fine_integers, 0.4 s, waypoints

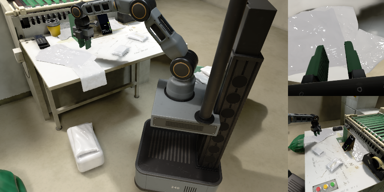R 599 -123 822, 0 1 -100, -97 25 0, 30. Camera 118 931 1376, 10 -77 -62, -99 -17 4
59887,-12252,82219,-19249,24781,108,2985

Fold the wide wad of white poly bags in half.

62258,-11988,75831,-18498,25313,93,2985
